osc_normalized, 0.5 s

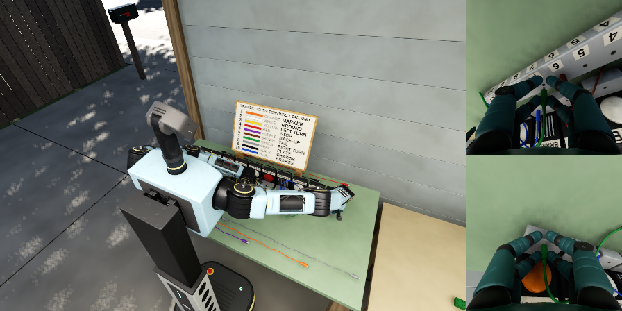R 531 -492 51, 29 16 -94, -41 91 3, 4, tips 19 -10 131, 19 10 131, -19 11 131, -19 -11 131. L 443 -121 67, 30 -14 -95, 54 84 5, 4, tips 19 10 131, 19 -10 131, -19 -11 131, -19 11 131. Base. Camera -353 -510 1154, 62 42 -66, 49 -87 -9

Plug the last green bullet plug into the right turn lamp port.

[0.000, 0.000, 0.000, 0.000, 0.000, 0.000, 0.93, 0.000, 0.000, 0.000, 0.000, 0.000, 0.000, 0.000, -0.006, -0.006, 0.000, 0.000, 0.000, 0.004, -0.002, -0.027, 0.000, 0.000, 0.000, 0.92, 0.000, 0.000, 0.000, 0.000, 0.000, 0.000, 0.000, 0.000, 0.000, 0.000, 0.000, 0.000, 0.000, 0.000, 0.000]
